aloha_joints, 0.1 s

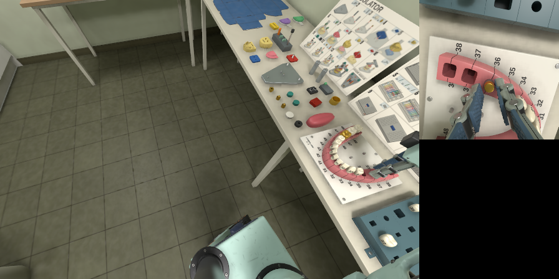R joints -22 32 -16 99 10 51 79, 527 82 79, -1 -1 -100, -98 -21 1, 22. Torso joints 345. Base. Camera -47 192 614, 24 43 -87, 87 -49 0
[-0.387, 0.566, -0.286, 1.724, 0.181, 0.888, 1.383, 0.16, 0.345, 0.000, 0.000, 0.000]

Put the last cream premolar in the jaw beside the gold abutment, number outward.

[-0.390, 0.545, -0.292, 1.711, 0.173, 0.921, 1.388, 0.16, 0.345, 0.000, 0.000, 0.000]
